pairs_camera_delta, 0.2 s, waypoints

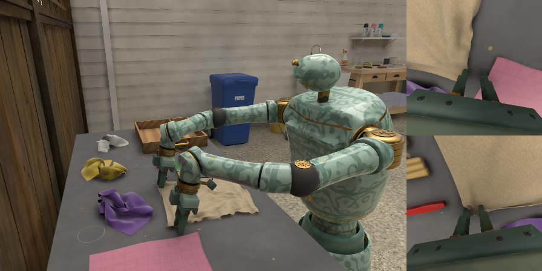R -166 186 1120, -21 95 25, 33 31 -89, 20. L -72 272 867, -21 94 25, 32 31 -89, 29. Base. Camera 563, 0 -94 -33

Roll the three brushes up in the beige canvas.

R: position x=+0 y=-4 z=+0 rotation rx=+0.2 ry=+0.1 rz=+0.0 grip=-1 | L: position x=+0 y=-5 z=-2 rotation rx=+0.0 ry=+0.0 rz=+0.0 | base forward=+0 left=+0 turn_left=+0.0
